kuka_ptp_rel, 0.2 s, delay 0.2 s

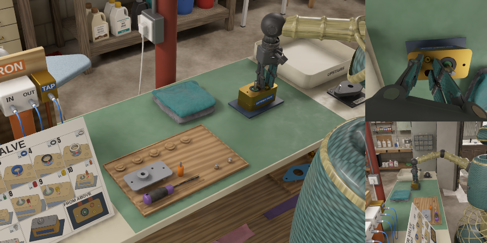R joints 112 63 68 103 99 87 -121, 723 -414 97, 0 -1 -100, 38 93 -1, 24. Torso joints 522. Base. Camera -243 816 1043, 61 -52 -60, -63 -77 3

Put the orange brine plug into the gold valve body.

PTP_REL {A1 1.48, A2 -0.50, A3 0.47, A4 0.10, A5 1.16, A6 1.50, A7 0.32}
